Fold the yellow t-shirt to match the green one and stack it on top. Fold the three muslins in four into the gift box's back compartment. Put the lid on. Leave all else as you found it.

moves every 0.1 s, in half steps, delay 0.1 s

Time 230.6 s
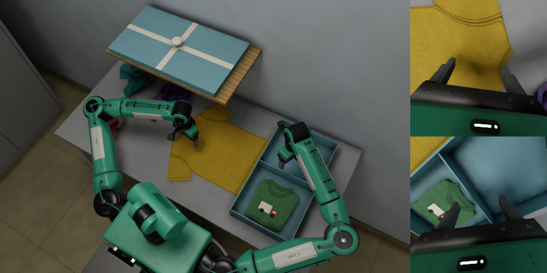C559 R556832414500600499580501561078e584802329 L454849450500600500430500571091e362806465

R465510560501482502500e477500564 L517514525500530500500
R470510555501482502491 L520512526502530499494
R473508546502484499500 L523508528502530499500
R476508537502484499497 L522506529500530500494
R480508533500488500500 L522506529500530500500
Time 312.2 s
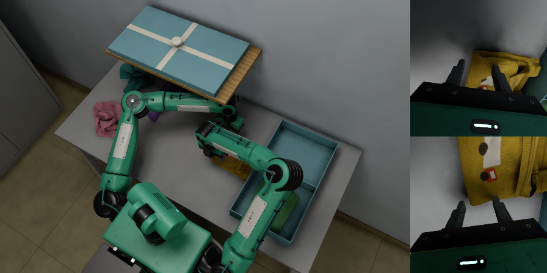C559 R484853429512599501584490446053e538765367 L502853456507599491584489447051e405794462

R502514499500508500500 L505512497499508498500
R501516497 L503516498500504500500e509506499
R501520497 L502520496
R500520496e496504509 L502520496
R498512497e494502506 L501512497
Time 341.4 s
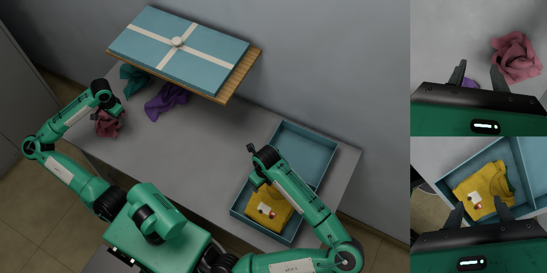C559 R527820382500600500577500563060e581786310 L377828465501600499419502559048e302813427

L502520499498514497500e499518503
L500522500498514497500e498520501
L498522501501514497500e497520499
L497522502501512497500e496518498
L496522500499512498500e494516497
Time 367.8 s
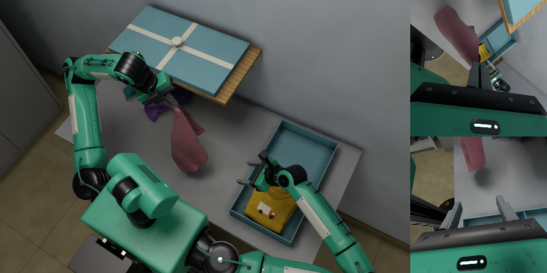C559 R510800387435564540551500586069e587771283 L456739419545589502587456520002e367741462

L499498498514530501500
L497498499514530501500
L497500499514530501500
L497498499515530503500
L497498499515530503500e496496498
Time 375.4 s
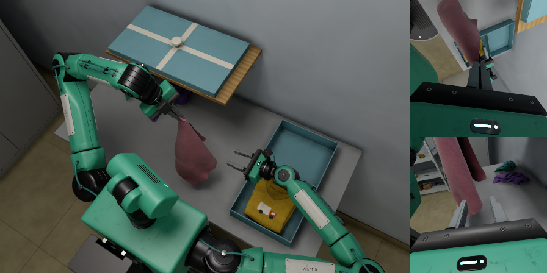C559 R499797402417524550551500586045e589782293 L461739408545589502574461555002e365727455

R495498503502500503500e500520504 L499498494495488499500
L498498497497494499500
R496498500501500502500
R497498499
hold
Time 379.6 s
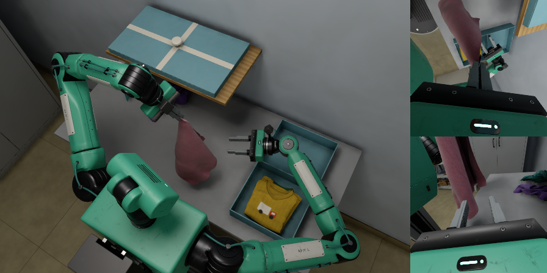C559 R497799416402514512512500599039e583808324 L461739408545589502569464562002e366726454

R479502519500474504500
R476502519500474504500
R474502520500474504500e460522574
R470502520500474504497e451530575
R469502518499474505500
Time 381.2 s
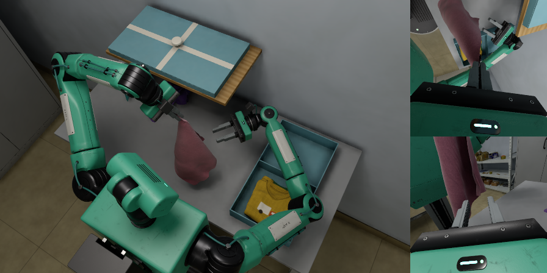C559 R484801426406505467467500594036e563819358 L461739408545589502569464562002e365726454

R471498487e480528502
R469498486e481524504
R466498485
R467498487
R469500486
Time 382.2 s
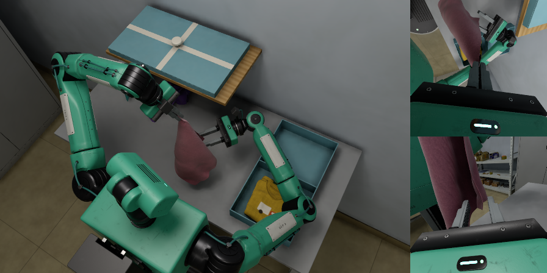C559 R471801421406505467467500594036e558826358 L461739408545589502569464562002e365726454

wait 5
R501498497500500500480
hold
hold
hold
R499500498500500500484
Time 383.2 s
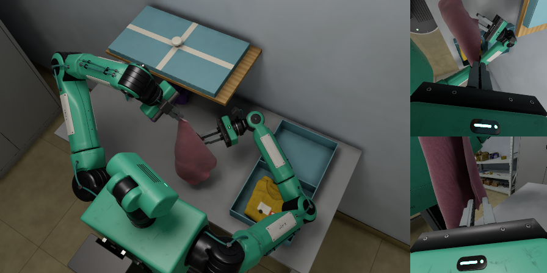C559 R471800421406505467467500594016e559826358 L461739408545589502569464562002e365726454

hold
hold
R500498496
hold
hold
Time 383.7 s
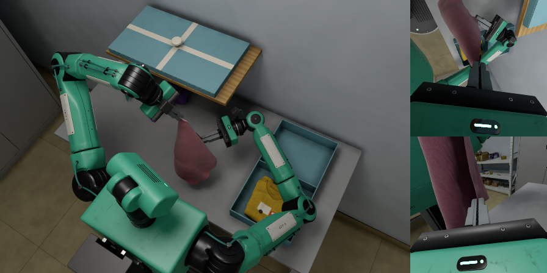C559 R471801421406505467467500594002e559826358 L461739408545589502569464562002e365726454

hold
hold
Re504492502
R499498498e518472503
Re531448505
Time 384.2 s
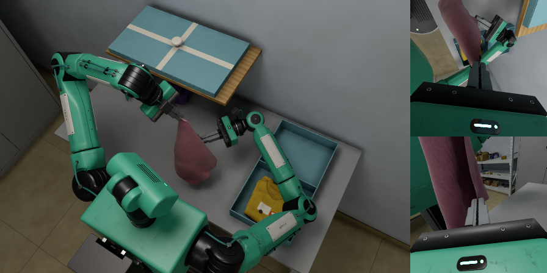C559 R471801421406505467467500594002e559825358 L461739408545589502569464562002e365726454

Re535436505
Re533432504
Re527430507
Re523430507
Re518434508
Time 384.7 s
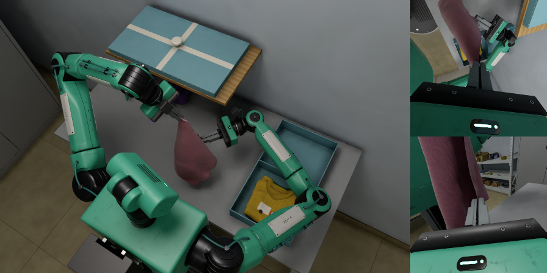C559 R471800421406505467467500594002e568809359 L461739408545589502569464562002e366726454

hold
hold
hold
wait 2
R500500496501502497500 L496500498502504499500
R500500493499508494500 L495500499504510500500
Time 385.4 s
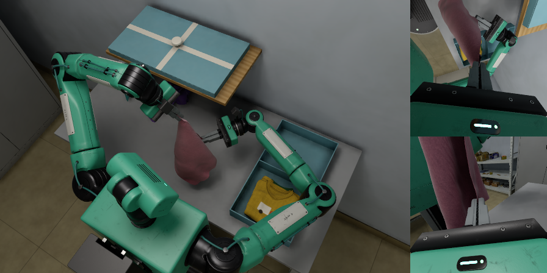C559 R471800421406505467467500595002e570800359 L461739408545589502569464562002e365726454

R504498491499512491500e514508476 L494500501508518502500e498506504
R507496489503516489500e514518469 L492500502511524503500
R507496489502518487500e517514465 L491500501511526503500
R507496489502520487500e518510464 L489500502513528502500
R507494489502520487500e517508465 L488500503513530502500
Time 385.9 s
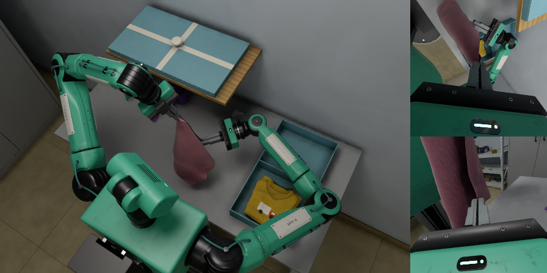C559 R472800419403514479479502598002e574802353 L459739409544590501579461547002e365727455

R507494489501520486500e515508466 L488502503514528504500
R507492489501520486500e514502469 L488504503512528505500
R507492489502520487500 L489504502511530503500
R507492489502518487500 L489502504513528502500
R507490489501518486500 L487502505513528502500
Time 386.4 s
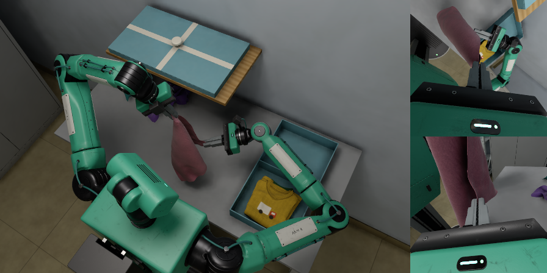C559 R474799417404526497498502600002e579802343 L456740410542591500589459518002e365731457

R507490489501520486500 L488502503513528502500
R509490488500520488500 L488504503513528502500
R508490486499516487500 L486504504513530502500
R508488486498512485500 L487504505511530503500e495516507
R508488486497512483500 L488506507511530503500
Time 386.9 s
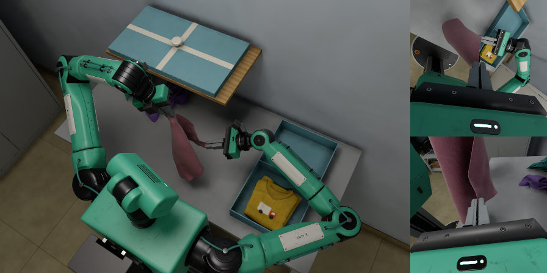C559 R477797414408538514515501599002e584792335 L453741412541591500591460489002e365735459

R507488484494510482500 L488506507512528500500
R507484484495510484500 L488506507512528500500
R507482484495510484500 L486508508512530500500
R509482483495510484500 L486508508512530500500
R509482483495510484500e503452489 L487508510512528500500
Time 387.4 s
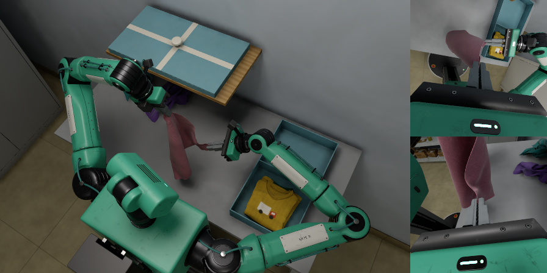C559 R479793410417552521525502597002e586780332 L450743414540592499584463460002e363740461

R507480484495510484500e500450493 L487508510512530500500
R508478486495508484500 L487510510510530501500
R508478486495508484500 L487510510510528501500
R508476486494510482500 L488510512512528500500e489522504
R508474486494510482500 L487510510512530500500e488520503
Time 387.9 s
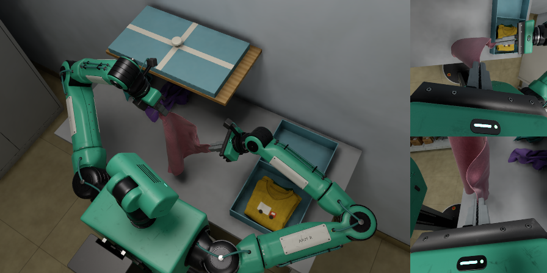C559 R482788407428564525534502594002e587767329 L447746417539592497570469436002e362746463

R506476487495510484500 L485508511512530500500e489522504
R507476489495508484500 L485508511512530500500e481514499
R506476490494508485500 L487510510509530499500e469508495
R505474488491506484500 L487510510509530499500e475512496
R505474488493504483500 L485510511509528499500
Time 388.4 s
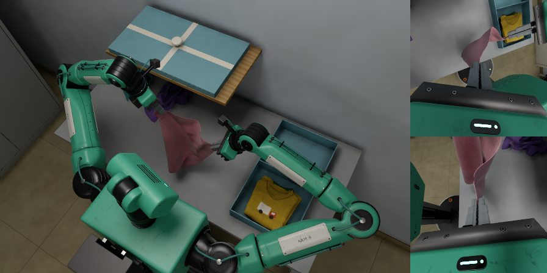C559 R484782404441576527542501591002e585756329 L444749421538592496549476416002e357750462

R507474489493504483500 L485512511509528499500
R507472489491504484500 L485510511509530499500
R506470490491504484500 L485510511511530498500
R506470490493504483500e483456510 L485512511509530499500
R505468488492504482500e480452509 L485512511510530501500
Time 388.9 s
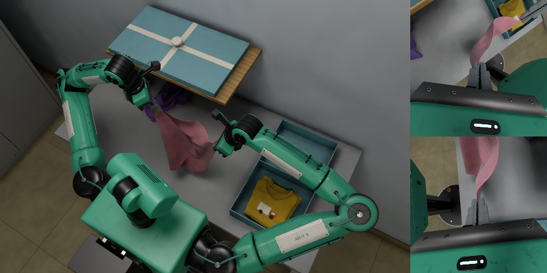C559 R486774401454586523546501589002e582746331 L440752425538592494523484404002e353756463

R506468490490504483500 L485512511510530501500
R507466492491504484500 L485512511509530499500
R507466492493504483500 L485514514509530499500
R506468490493504483500 L486514513509528499500
R504468491492504486500 L485512511509526499500e485518497
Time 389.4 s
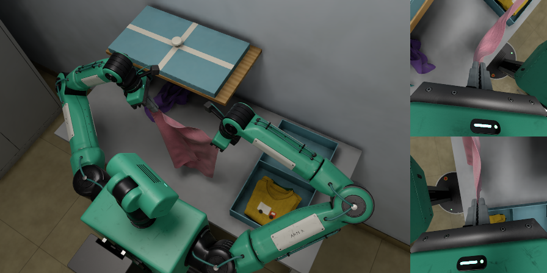C559 R488766399469593517550501587002e576734334 L436756429536593491495493400002e351763463

R503472494494502490500 L488508507507522500500
R504480495496502493500 L491506505504516500500
R502490496
R501496497499500498500
hold
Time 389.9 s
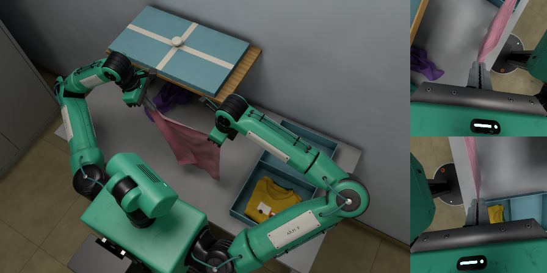C559 R489760398477597513552501586002e572728336 L433759431535593490478498402002e348766462

hold
hold
hold
L501498497
L502498496
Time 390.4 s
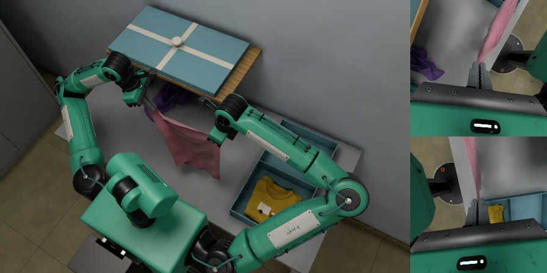C559 R488760398478597513551501586002e572728336 L433759431534593490478498402002e348766462

hold
hold
hold
hold
hold
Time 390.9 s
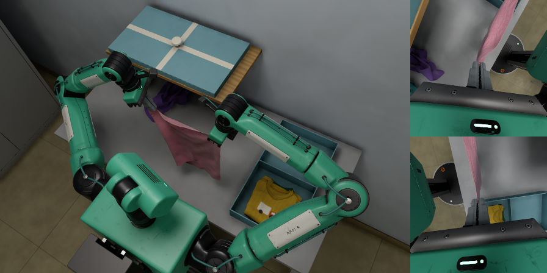C559 R489760398478597513551501586002e572728336 L434759431534593490478498402002e348766463

hold
R502498496 L497498499501502502500
R504498495 L496500500501504502500
R506498494502500499500 L495500499500506500500
R506498494 L495500499
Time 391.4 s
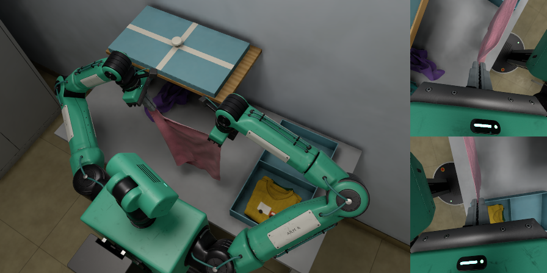C559 R489760398478597513551501586002e572728336 L433759431534594490477498403002e348766463

R506496494 L496500500500504500500
L496500500501504502500
R502498496
hold
hold
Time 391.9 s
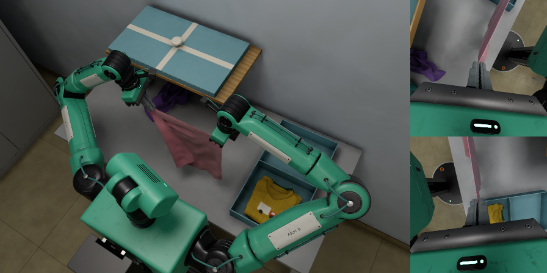C559 R490759398478597513551500586002e573728335 L432759432533594489474498404002e348767462

hold
L497498499
hold
hold
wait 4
R500496496498502497500 L503504494497494502500
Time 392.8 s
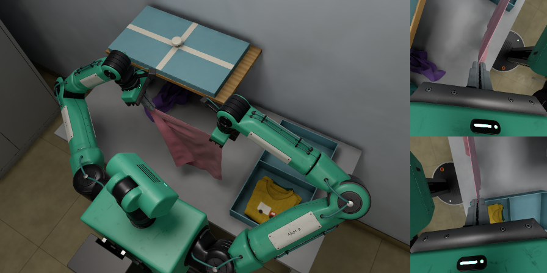C559 R490759398478597513551500586002e573728335 L432759432533594489474498404002e347767462

R498494497496502493500 L508510490495490503513
R497492499495500491500 L508510493495488503500
R496492500496500493500 L506508494497486502536
R496492500499500494500 L504506495497486502500
R496492498499500494500e489486504 L502504496497486502500
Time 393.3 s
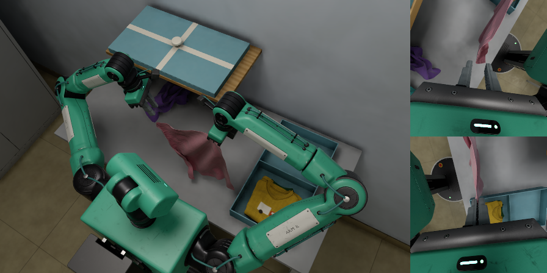C559 R489758398483598510552500586002e570726337 L434762431532594488482494402036e348767463

Re492490502
hold
hold
hold
hold
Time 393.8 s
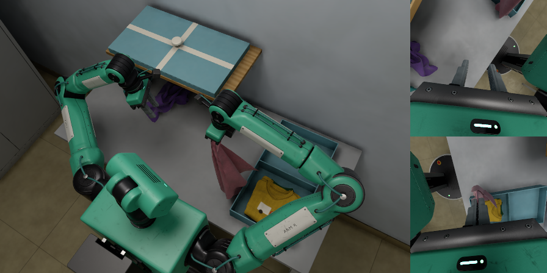C559 R489757398485598509552499586002e569723337 L434762431532594488488492401040e348767463

hold
hold
hold
hold
R499496498 L498500497497494499500
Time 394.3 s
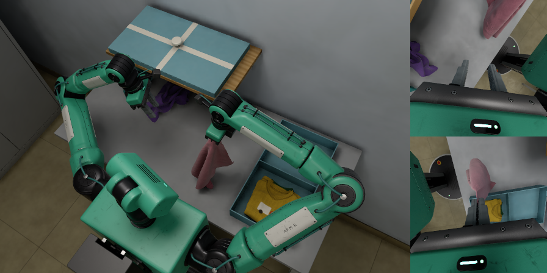C559 R489757398485598509552499586002e569723337 L434762431532594488488492401040e348767463

R497494499 L495502499494486501500
R497492499499500498500 L490502499489480502500
R497490499 L488504500488474503500
R497490502498500497500 L488506503488470503500e472502488
R497490502 L488506503488470503500e471500487
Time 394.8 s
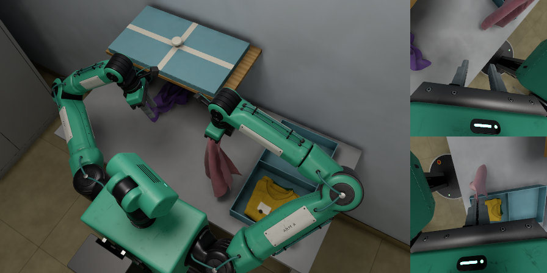C559 R489756398486599509552500586002e568723338 L432763431533593486503485401040e344768461

R496490500499500498500 L487506501486470504500e471500487
R496490500499500498500 L487506501486470504500e472506488
R496488500498500497500 L488506503486468504500
R496490500 L489508502486468504500
R496490500498500497500 L489508502486468504500
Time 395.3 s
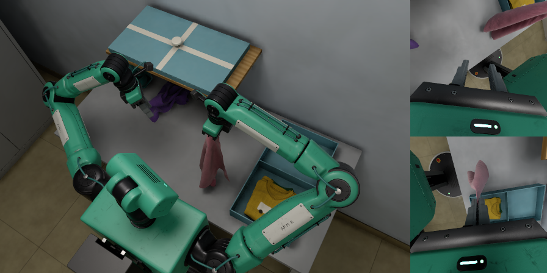C559 R487754399489599507551500586002e565720340 L429765433534592484531473409040e336768458

R497490499 L489508502486470504500
R497488499499500498500 L489510502488470503500
R498488501499500498500 L489510502487468501500
R497488502498500497500 L490508503485468502500
R496490500 L490510503486470504500
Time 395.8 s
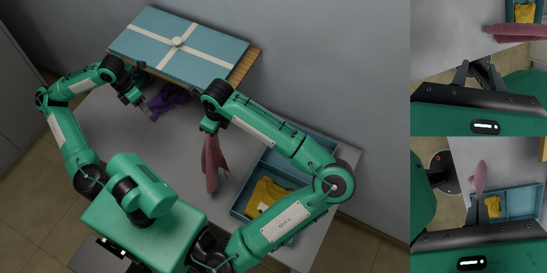C559 R486751400491599505551500586002e563718342 L426768434537591482557462427040e329770453

R496490500499500498500 L492510502484470505500
R497490499499500498500 L493510500481470504500
R497488499498500497500 L491510501481472504500
R496488500 L491512501481472504500e473504481
R496488500499500498500 L492512502481472504500e476502482
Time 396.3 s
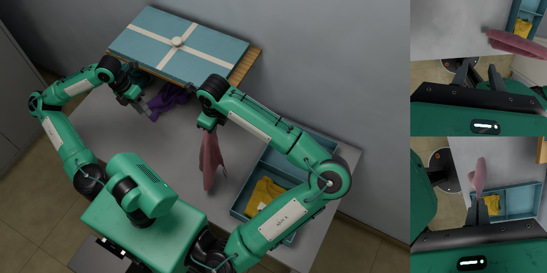C559 R485748401493600504551500586002e560716344 L423771435540589478575455452040e323772449

R497488499499500498500 L492512502483472503500
R497488499499500498500 L492514502481472504500
R496488500499500498500 L491514501480472502500
R496488500498500497500 L491514501480472502500
R496488500 L492516502481472504500
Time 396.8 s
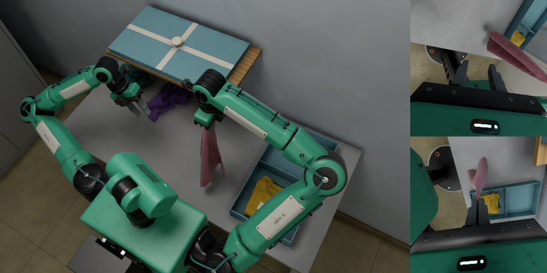C559 R484745402495600502551500586002e557714346 L421776437543586473586451483040e316773444

R497488499501502497500 L494516501481472504500
R497490499501500497500 L496516500481472504500
R497490499499500498500e486490504 L496516500481472504500
R496490500499500498500 L496516500481472504500
R496490500498500497500 L496518500481472504500
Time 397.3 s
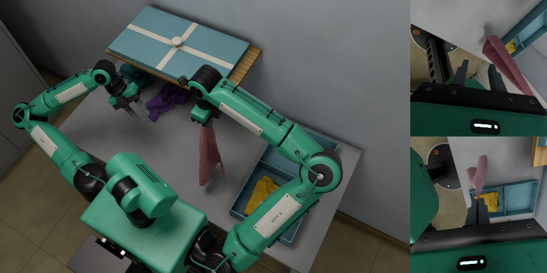C559 R483743403498600501551500586002e554712347 L419780438548582470588454515040e310774438

R497490499 L498518501480472502500
R497492499498500497500 L498518501478474501500
R497492499498500497500 L499516498478476501500
R497492499498500497500 L498518497475478501500
R497492499497500495500 L499518498474478499500
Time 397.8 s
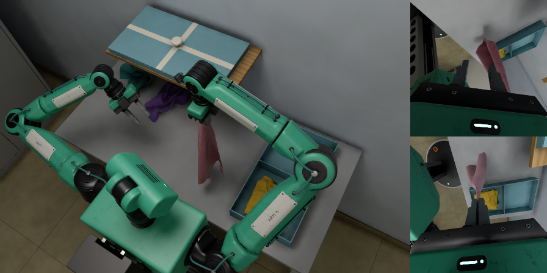C559 R482741404501600499551500586002e551710349 L418786439554577467581462545040e305775432

R496492498497500495500 L501518497474478499500
R496492498497500495500 L501520497474480499500
R499492498497500495500 L502520499472480500500
R499492498497500495500 L502520499472480500500
R497492499499500494500 L502522499474480499500
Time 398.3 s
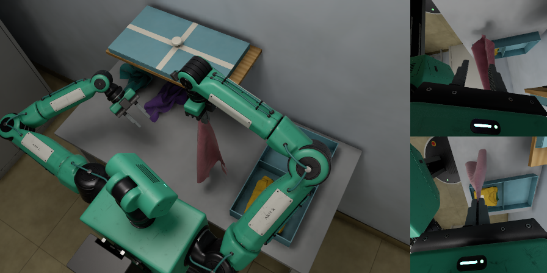C559 R481739405505600496551501586002e548708350 L418792439562567460570476568040e300775426

R496494498499502494500 L502522499474478499500
R498494497497502495500 L502522499474480499500
R499494498497500495500 L504520500477482500500
L504518500481484499500
R501498497499500498500 L502512499486488499500
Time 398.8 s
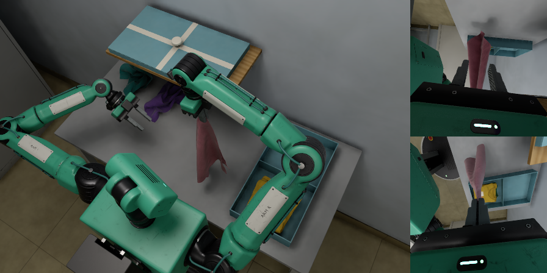C559 R480737405511599494552500586002e544706352 L419798440570556457555495583040e297774421

R500498496 L501504497
hold
R501498497
hold
hold
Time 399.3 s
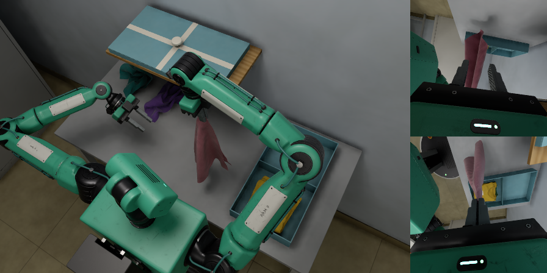C559 R480737405511599493551500586002e543706353 L419800440573553457551500586040e296773420

hold
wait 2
R502498496500506500500 L502498496
R502498496502512499500 L505500497
R503498498503518501500 L505500497499500498500
R502496499504524502500e497490488 L507500496
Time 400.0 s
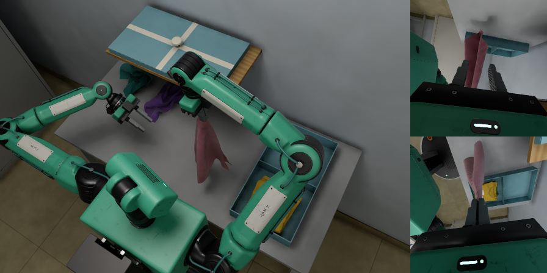C559 R480737405511599493555500583002e543706352 L419800440573553457551500586040e297774420

R503496498504528502500 L507500496499498498500
R502496496505530501500 L509500495499498498500
R503498498505528501500 L510500497499500498500
R502496499505528501500 L510500497498500497500
R503496501505530501500 L508500498
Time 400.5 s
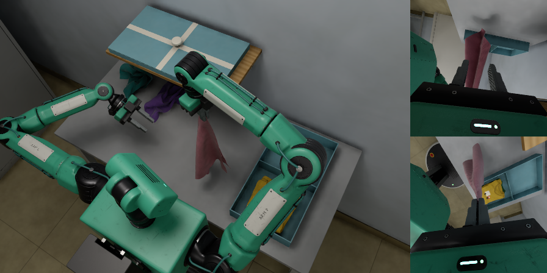C559 R480737406508600494574498567002e543703348 L421800439574551456550500586040e297774421

R503496498505530501500 L507500496
R503498498504528502500e498490485 L509500495499500498500
R503498498505528504500 L510500497498498497500
R503496498505530501500 L510502497
R504496500505530501500 L509502495501500497500
